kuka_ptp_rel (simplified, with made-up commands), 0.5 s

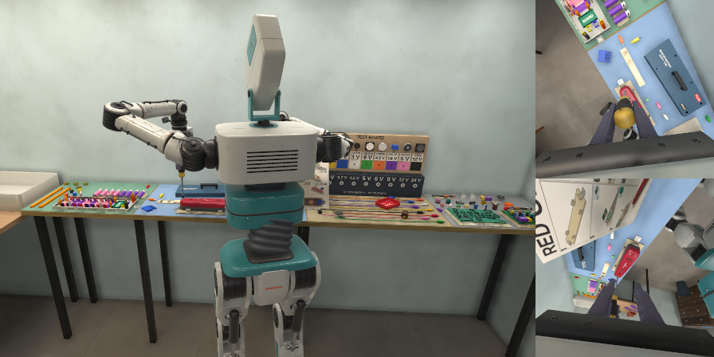R joints 74 38 -62 115 -82 70 -17, 399 18 242, 0 68 -73, -100 0 0, 44. L joints 125 57 -117 108 109 -88 99, 426 287 223, 0 0 -100, 79 -61 0, 35. Torso joints 381. Base. Camera -1049 264 712, 91 -23 -35, -24 -97 2

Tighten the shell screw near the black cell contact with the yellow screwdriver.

R: PTP_REL {A1 -0.05, A2 0.02, A3 -0.01, A4 0.00, A5 -0.02, A6 -0.03, A7 -0.04}
L: PTP_REL {A1 -2.35, A2 1.38, A3 3.15, A4 0.36, A5 -1.27, A6 -1.61, A7 -45.29}
L: GRIP(1.4)
